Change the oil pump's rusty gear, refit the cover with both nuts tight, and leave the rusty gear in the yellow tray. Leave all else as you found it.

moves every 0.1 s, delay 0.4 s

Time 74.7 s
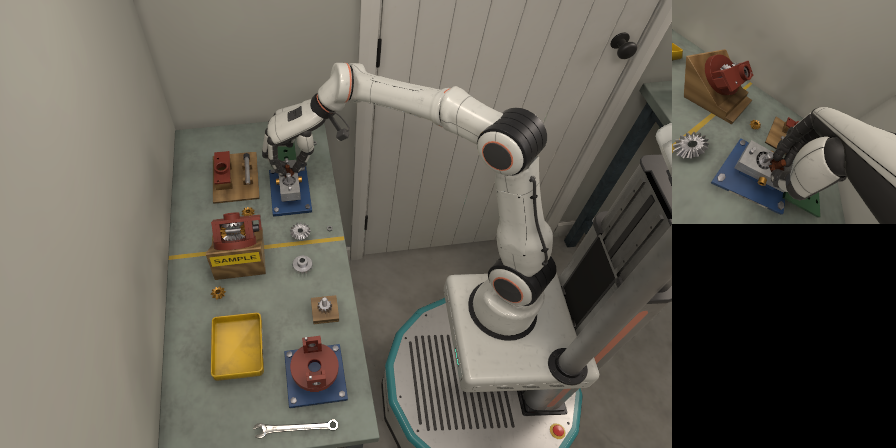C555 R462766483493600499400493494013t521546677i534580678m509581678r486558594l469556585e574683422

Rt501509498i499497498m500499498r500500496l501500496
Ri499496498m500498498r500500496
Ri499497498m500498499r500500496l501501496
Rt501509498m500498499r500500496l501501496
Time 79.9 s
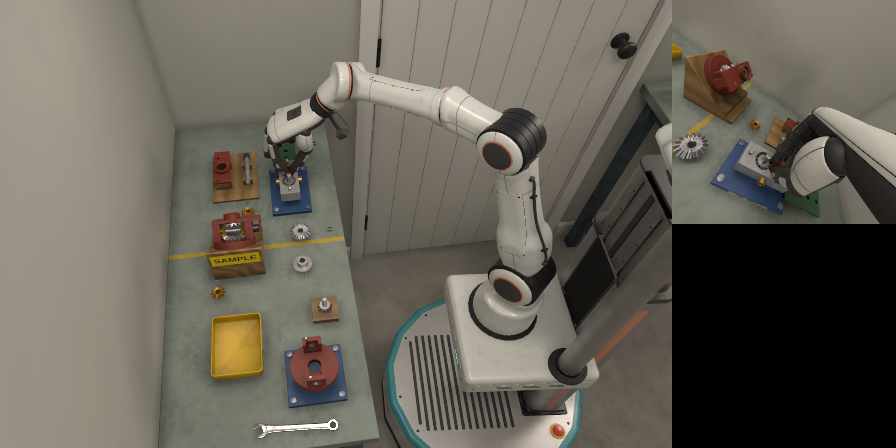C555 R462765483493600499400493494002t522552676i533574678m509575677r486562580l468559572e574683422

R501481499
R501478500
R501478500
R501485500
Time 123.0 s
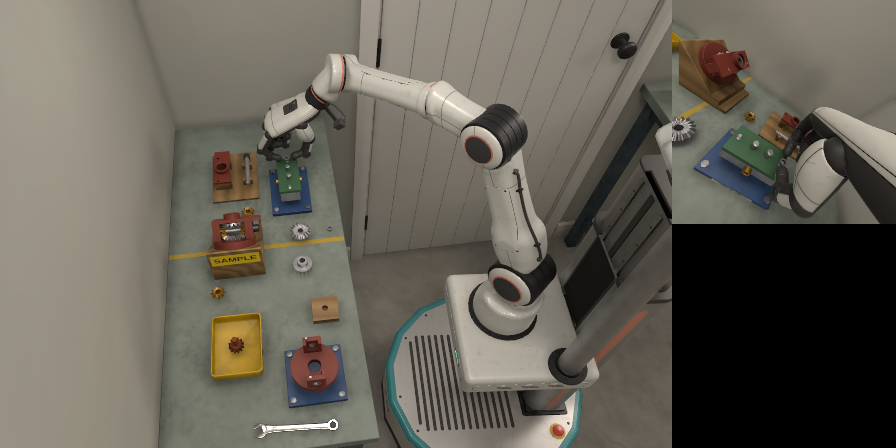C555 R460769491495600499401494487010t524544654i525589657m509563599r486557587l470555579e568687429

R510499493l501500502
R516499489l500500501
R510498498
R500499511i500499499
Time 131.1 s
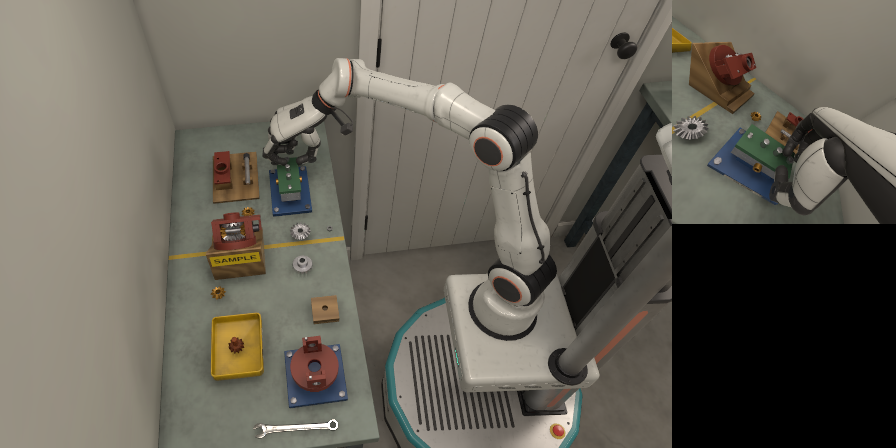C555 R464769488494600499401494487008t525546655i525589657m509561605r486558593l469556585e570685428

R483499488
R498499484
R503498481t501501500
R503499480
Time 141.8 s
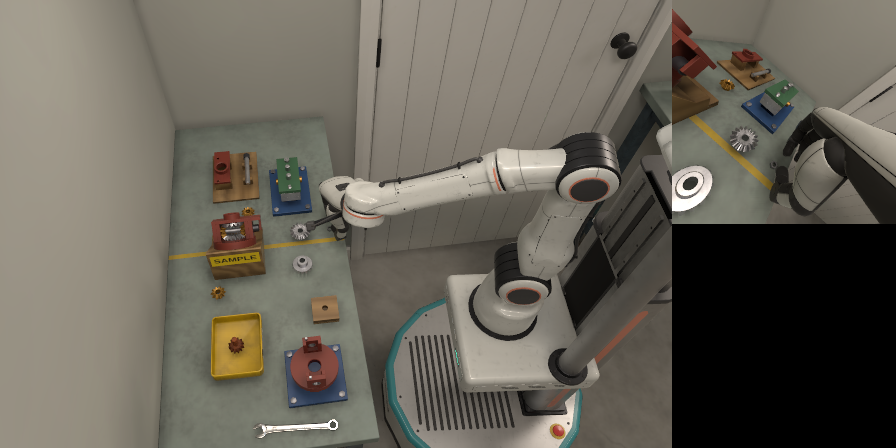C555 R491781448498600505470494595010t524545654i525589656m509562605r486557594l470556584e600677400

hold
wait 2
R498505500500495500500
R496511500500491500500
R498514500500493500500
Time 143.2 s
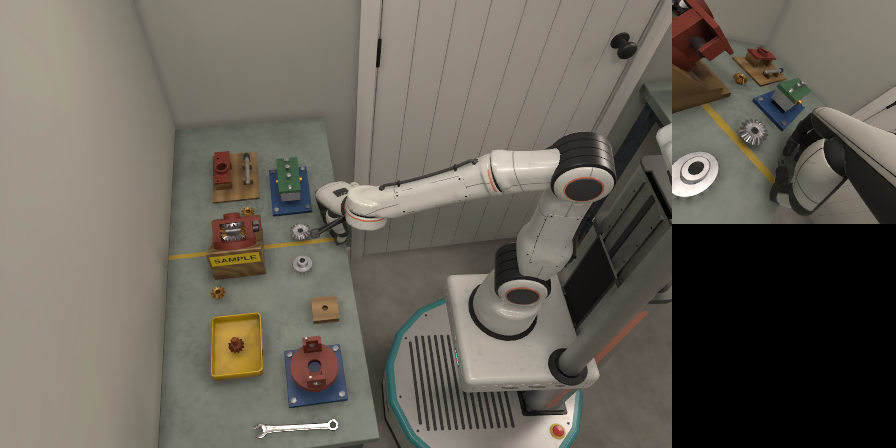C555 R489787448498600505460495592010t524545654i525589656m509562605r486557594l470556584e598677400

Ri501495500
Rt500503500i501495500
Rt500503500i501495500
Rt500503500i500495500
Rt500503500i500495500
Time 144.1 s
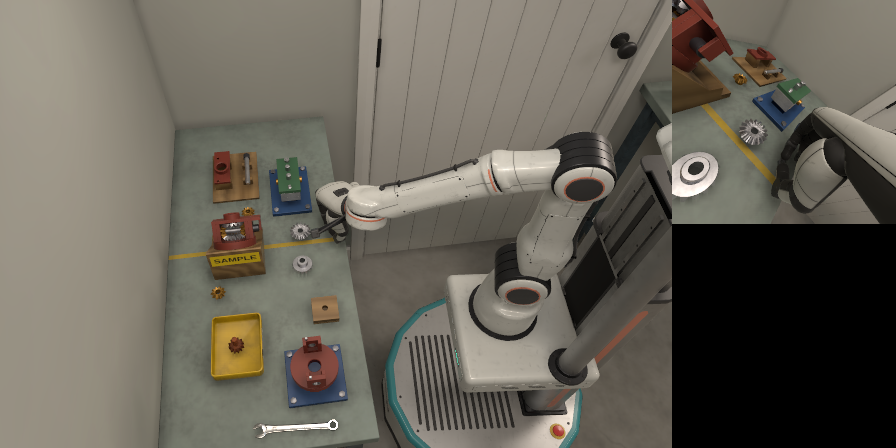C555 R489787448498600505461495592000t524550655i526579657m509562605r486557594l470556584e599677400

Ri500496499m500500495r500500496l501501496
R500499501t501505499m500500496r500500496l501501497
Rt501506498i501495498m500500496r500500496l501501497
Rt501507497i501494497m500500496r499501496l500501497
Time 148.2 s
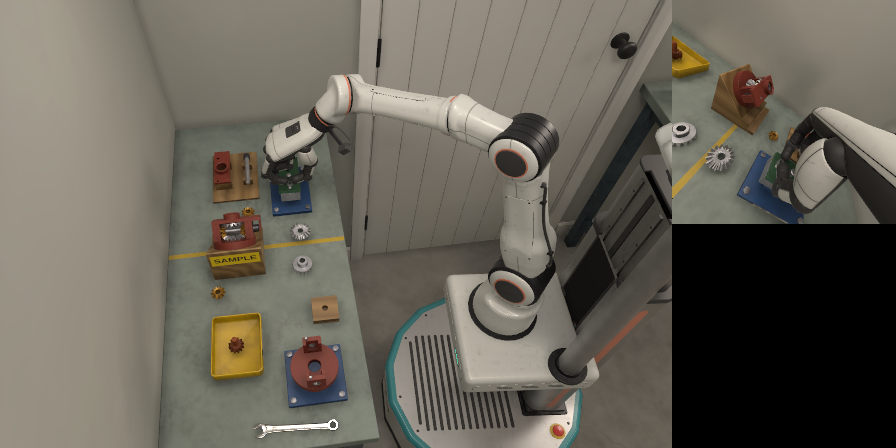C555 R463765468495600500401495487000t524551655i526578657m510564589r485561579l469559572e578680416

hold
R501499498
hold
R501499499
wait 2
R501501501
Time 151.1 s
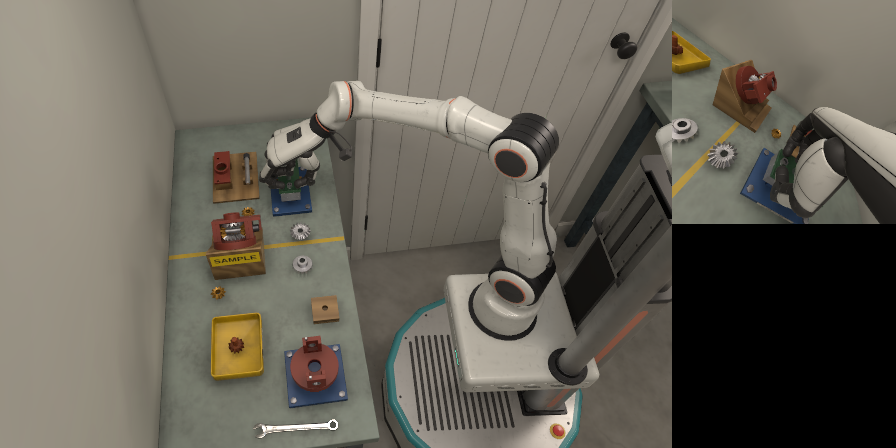C555 R463769468495600500401495487008t524545654i525588657m509560600r486557586l469556579e578680416

Rl500500502
R500499500m500500501
hold
hold
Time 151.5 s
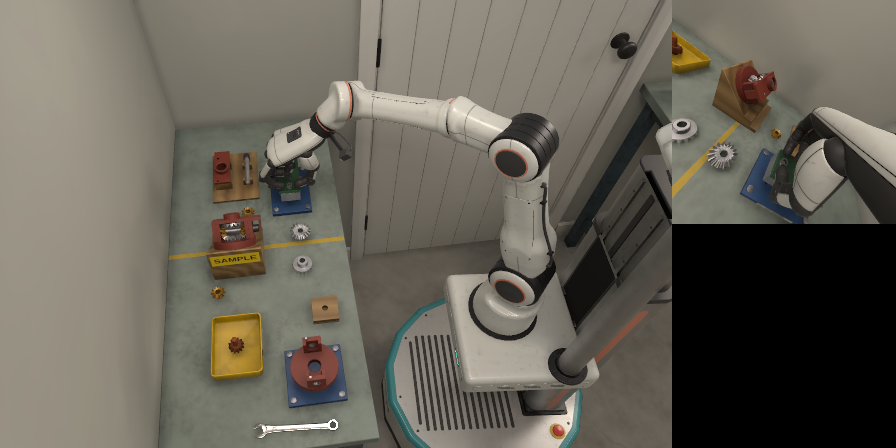C555 R463769468495600500401495487009t524545654i525589657m509562605r486557594l469556584e578680416

R501500500
hold
R506499496
R514499490
R514499493
R504499505
R498500515
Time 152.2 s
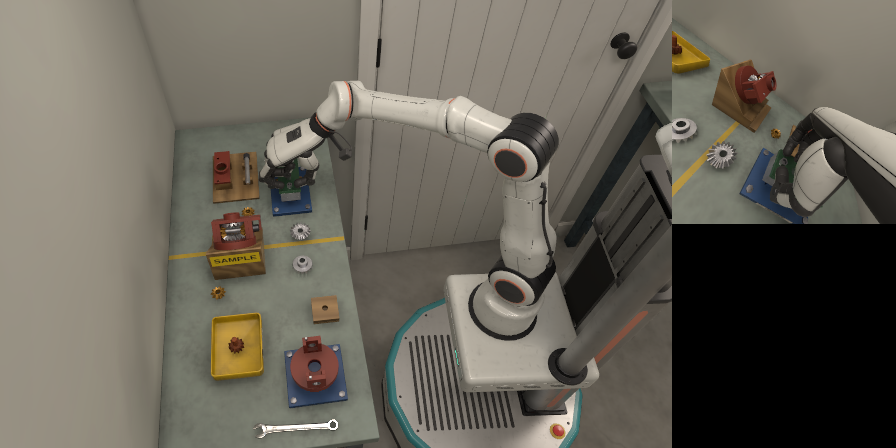C555 R464769468495600499401495487009t524545654i525589657m509562605r486557594l470556585e578680415

R500500521
R495500517i500496499
R481500506i500495499
R477500494
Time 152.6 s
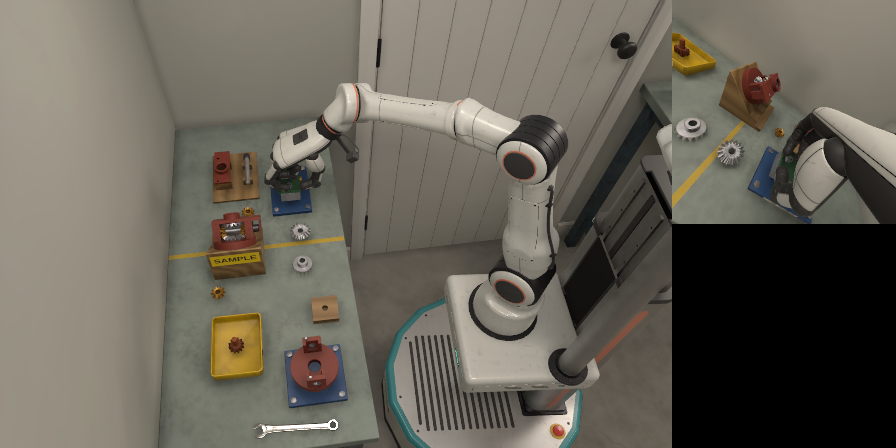C555 R466769468494600500401494487010t524545654i525591657m509562605r486557594l470556585e579680415

R491500486i500499500
R502498483i500501500
R502498479
R507500484t503504500
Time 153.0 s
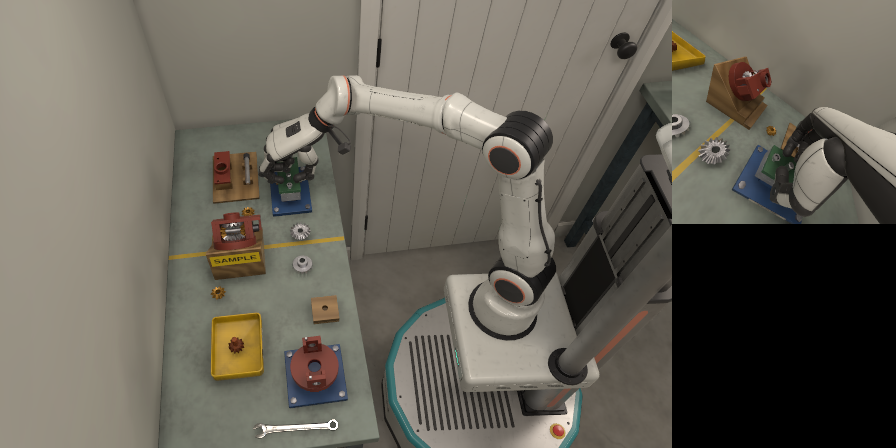C555 R460769471495600499401495487009t524545654i525588657m509562605r486557594l470556585e574682419

R521500494t503506499
R523499506t501502500
R510498513
R500500517
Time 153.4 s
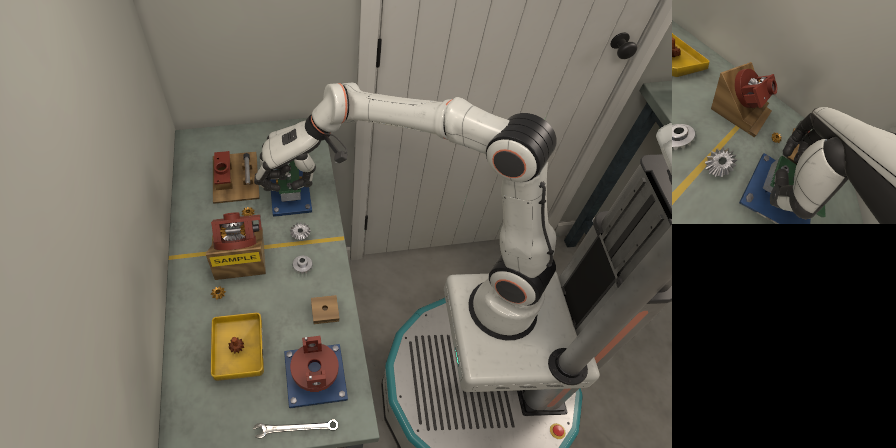C555 R461769464495600500401495487010t524544655i525589657m509562605r486557594l470556585e578680415

R500500522t499499500i499499500
R494500518
R480501506i500495499
R478500494i500498499
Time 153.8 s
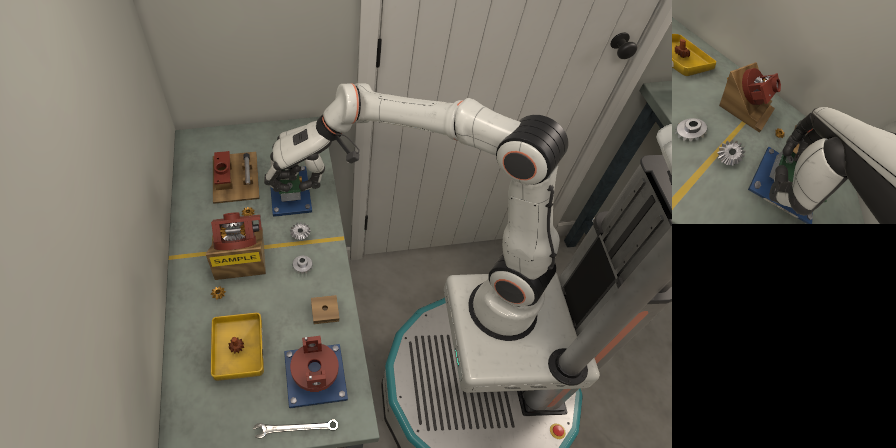C555 R466769467494600499401494487009t525546655i525591657m509562605r486557594l470556585e580680415

R492499486500500500500
R502498483
R501499480
R507500484t503504499
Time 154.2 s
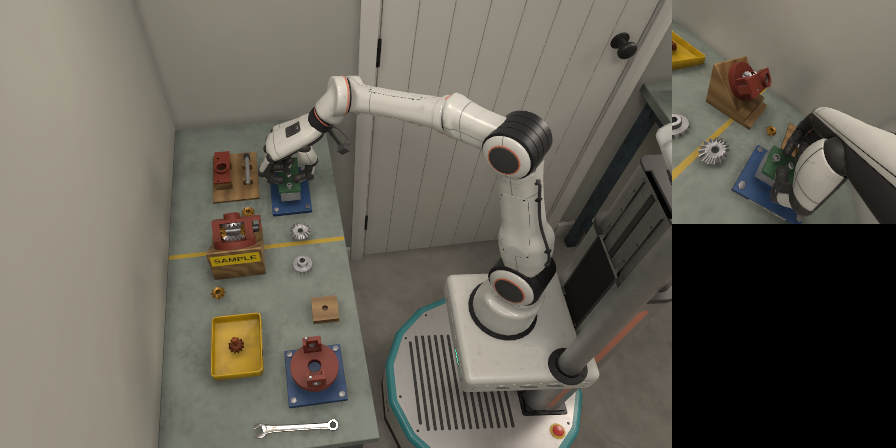C555 R460769471495600499401495487009t524545655i525588657m509562605r486557594l470556585e574682419

R521499493t503506498
R524499505t502503499
R510499513t500501500
R499500517t499499500
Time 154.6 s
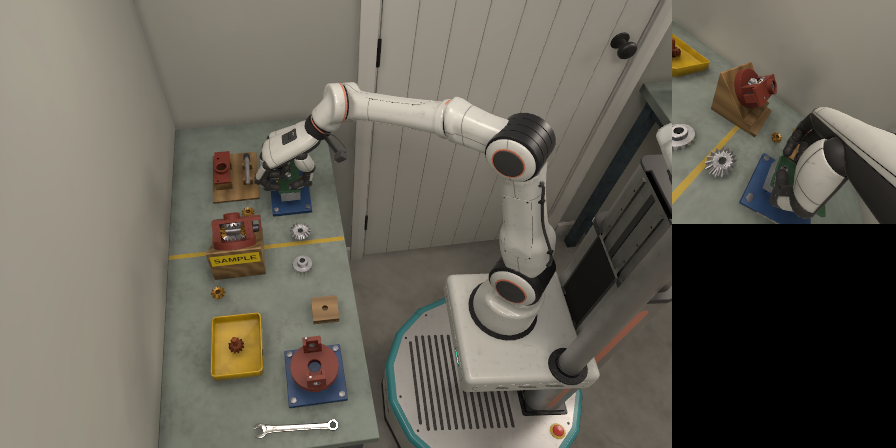C555 R461769464495600499401495487010t524543655i525588656m509562605r486557594l470556585e577680415

R500500523
R495500521t500499500i500498500
R480501506
R477500494
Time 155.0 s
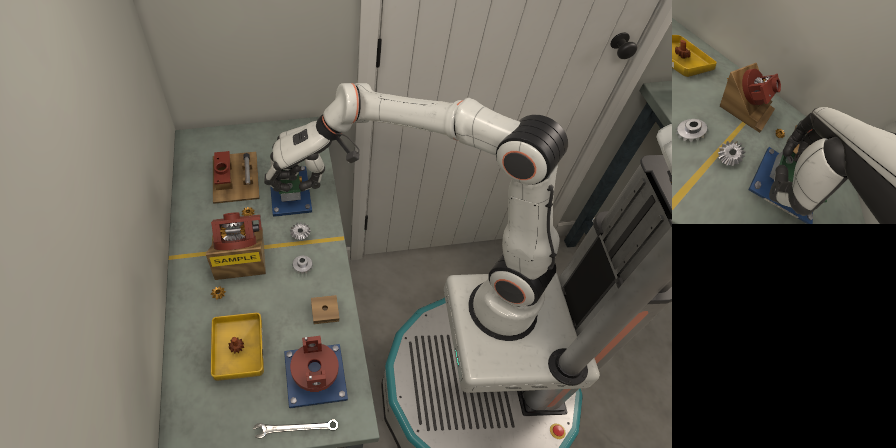C555 R466769467494600499401494487009t525546654i525590657m509562605r486557594l470556585e579680415

R491500486
R503499483
R502499479
R507499484t503504500
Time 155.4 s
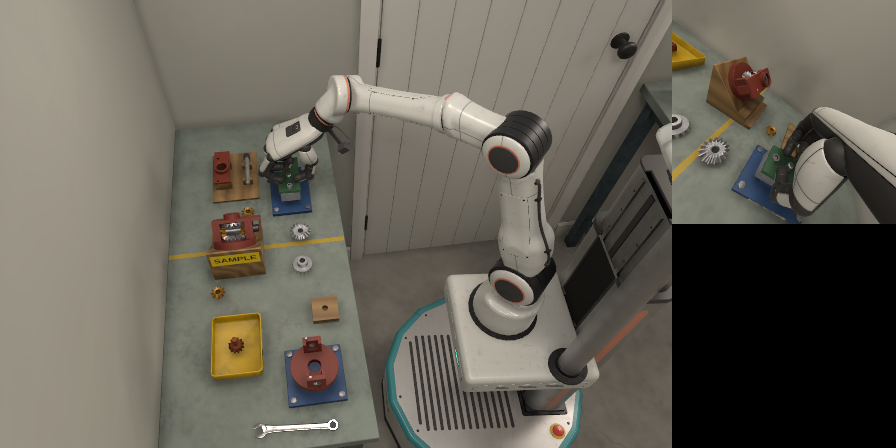C555 R460769471495600498401495487009t524545654i525589657m509562605r486557594l470556585e574682419

R521500493t502505500
R524499505
R510499513t499500500
R499500517
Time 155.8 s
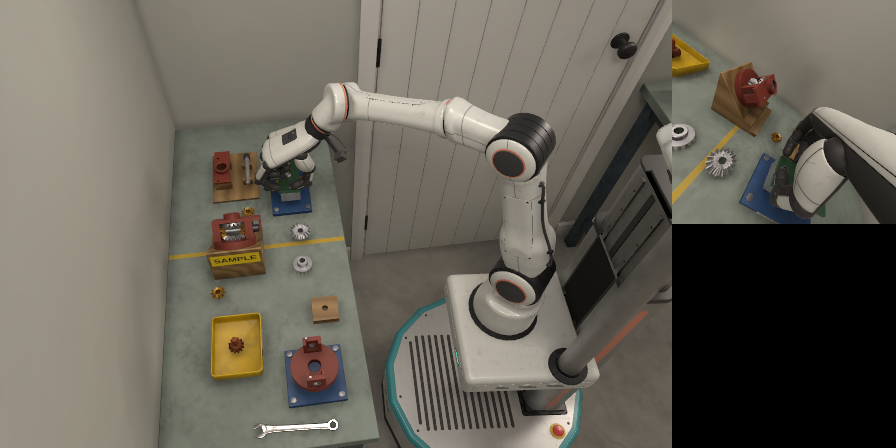C555 R461769464495600499401495487010t524544655i525589657m509562605r486557594l470556585e577680415

R500500522
R495500520i499498499
R481501506i500497499
R477501494
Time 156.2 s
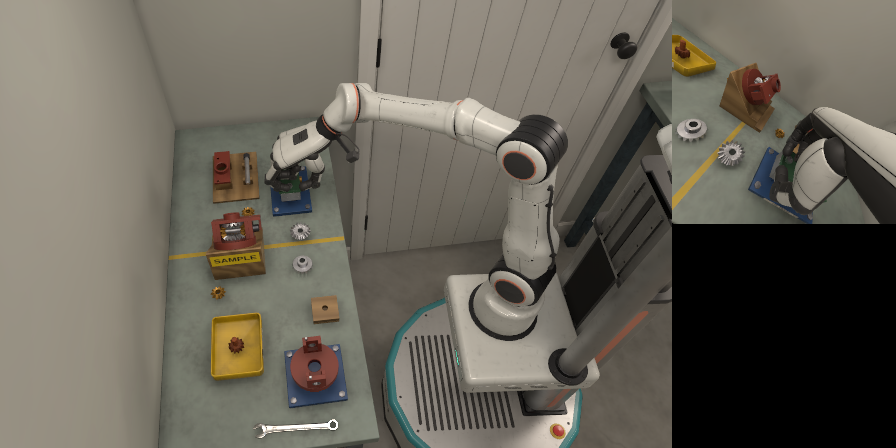C555 R466769467494600499401494487009t524546655i525590657m509562605r486557594l470556585e579680415

R491500486
R502498483
R502499479t502501500
R507500483t504503499
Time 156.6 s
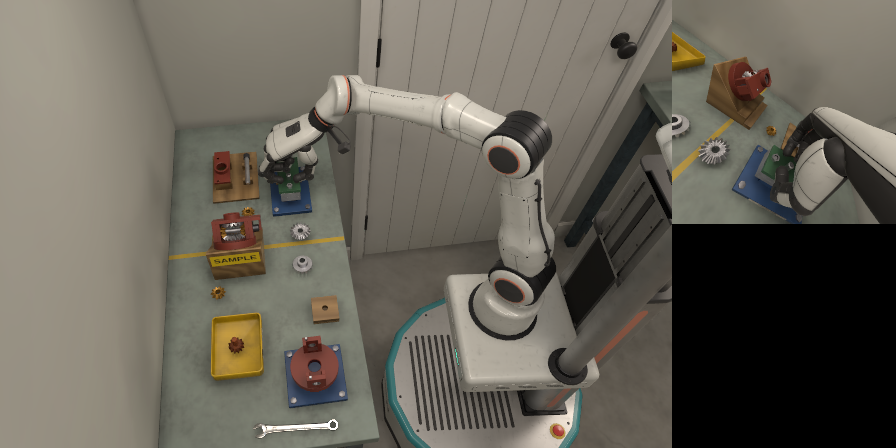C555 R460769471495600499401495487009t524545655i525589657m509562605r486557594l470556585e574682419

R521500493
R523499505
R510499513
R500500517t499500500
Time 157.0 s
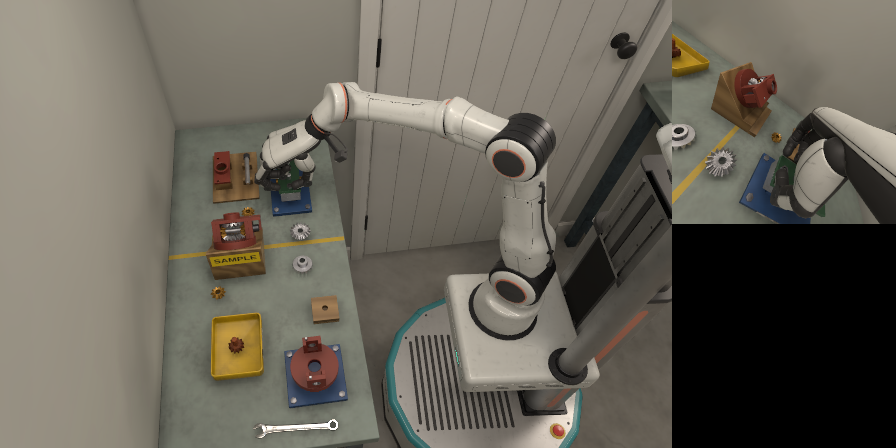C555 R461769464495600499401495487010t524544655i525589657m509562605r486557594l470556585e577680415

R500500522
R499500517
R493501496
R489500487i500498499
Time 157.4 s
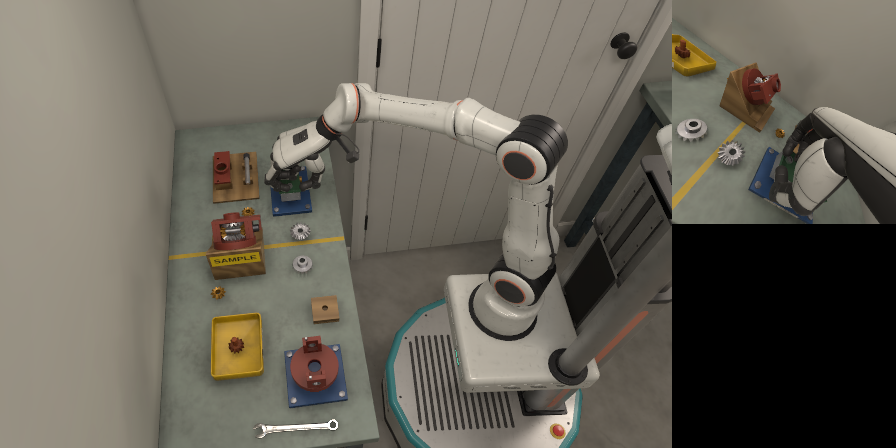C555 R466769467494600499401494487010t525545655i525590657m509562605r486557594l470556585e579680415

R494499491i500499500
hold
hold
hold
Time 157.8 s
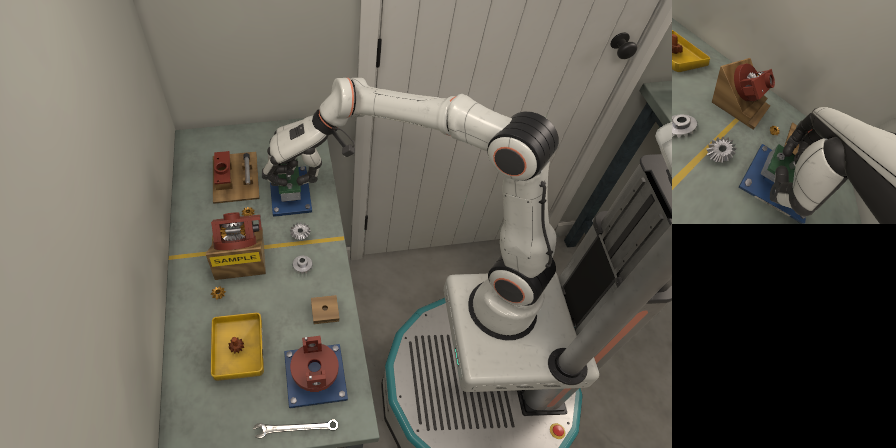C555 R463769469495600499401495487009t524545655i525589656m509562605r486557594l470556585e577681416

R509500493
R516500489
R511499498
R501499511
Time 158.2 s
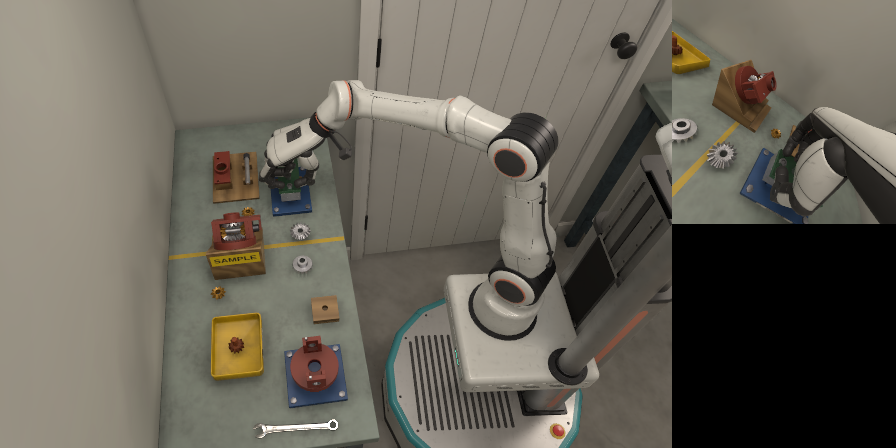C555 R463769468495600499401495487009t524545655i525588657m509562605r486557594l470556585e577681416

R498500520i500498499
R499500521
R488500512i500496498
R476500500i500497499
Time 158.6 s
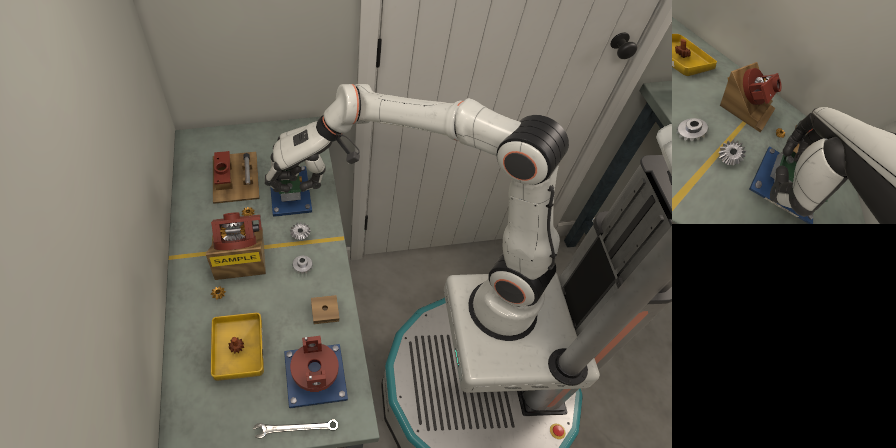C555 R466769467494600499401494487010t524545655i525591658m509562605r486557594l470556585e580680414

R483500490i500499500
R498499484
R503498480
R503499480t503502500
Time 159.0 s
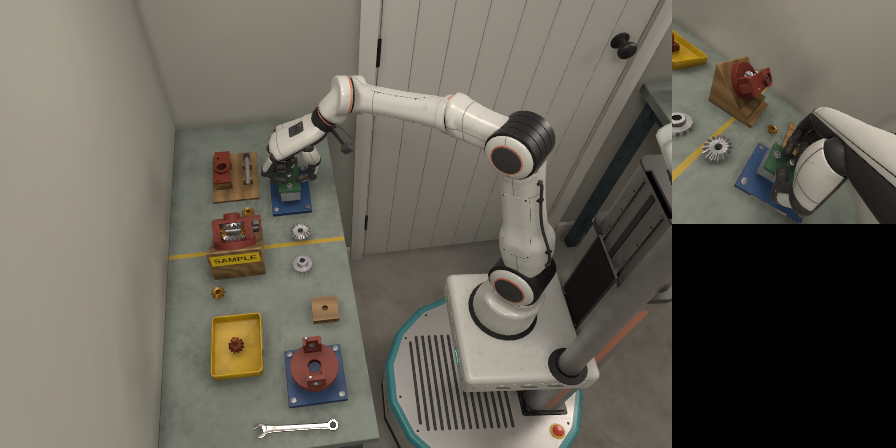C555 R461769472495600499401495487009t524545655i525588656m509562605r486557594l470556585e574682419

R514501489t504504499
R525500500t502504499
R518499510t500501500
R503499515
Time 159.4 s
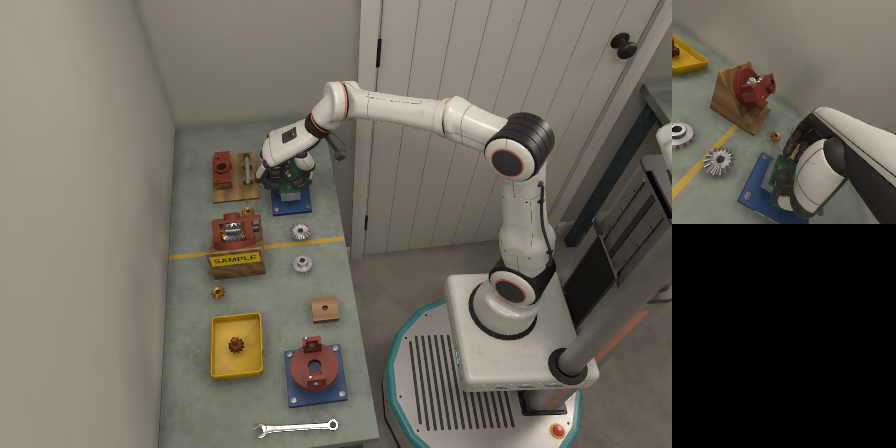C555 R461769465495600499401495487011t523543655i525588657m509562605r486557594l470556585e577681416

R498500520t499499500
R499500524i499500500
R488500513i500497499
R476500500
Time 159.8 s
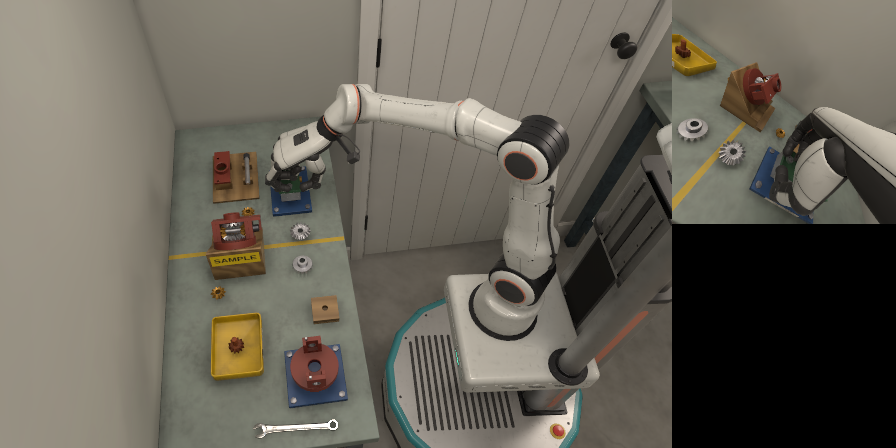C555 R466769466494600498401494487008t525546655i526589657m509562605r486557594l470556585e580680414

R482499490
R498499484
R503499480
R503499480t503502500
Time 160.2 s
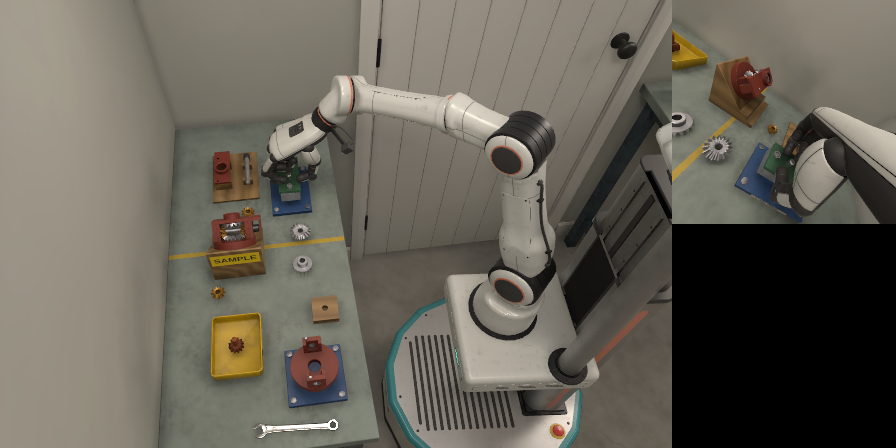C555 R461769472495600499401495487009t524545654i525589657m509562605r486557594l470556585e574682419

R514500488t504504499
R525500499t503504499
R518499510t500501500
R504499516
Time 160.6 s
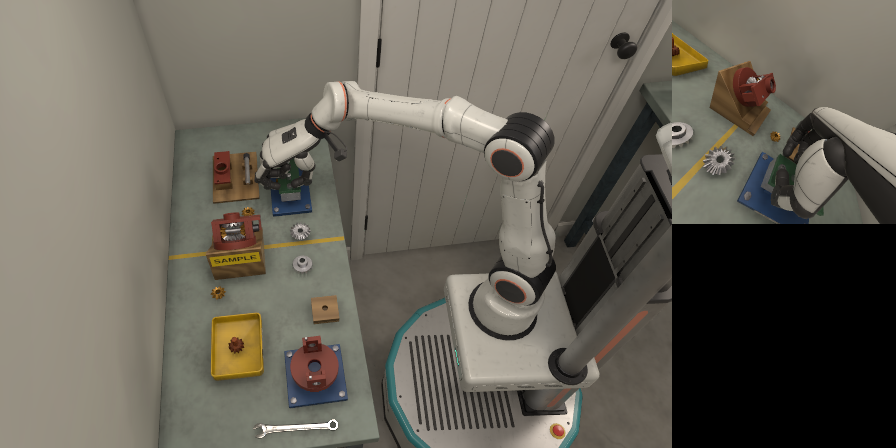C555 R461769465495600499401495487011t523542655i525588657m509562605r486557594l470556585e577681416

R498500520
R498500524
R488500513
R476500500
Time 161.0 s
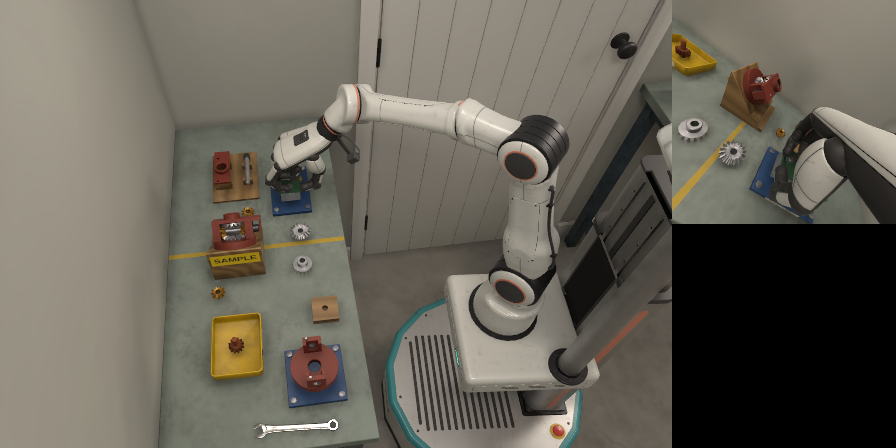C555 R466769466494600498401494487008t525546655i526589657m509562605r486557594l470556585e580680414

R483499489
R498499484
R503499480
R502499479
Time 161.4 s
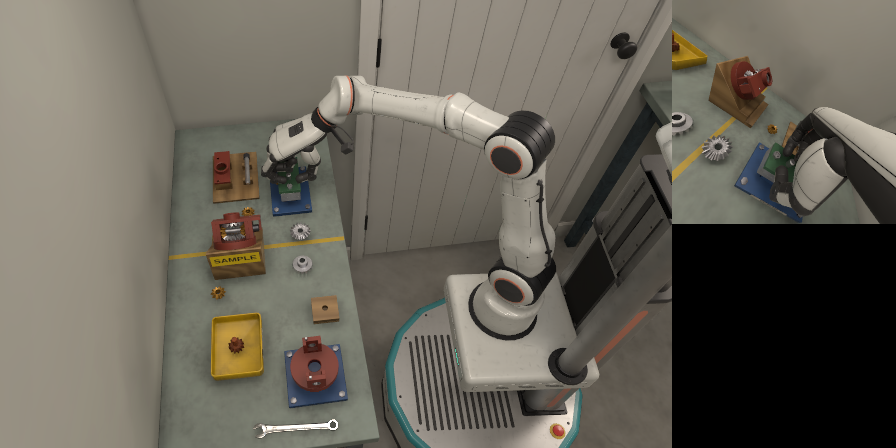C555 R461769472495600499401495487008t525545655i525588657m509562605r486557594l470556585e574682419

R505500493t506503499
R509500509t504505499
R508500511t501502500
R504499505t499500500
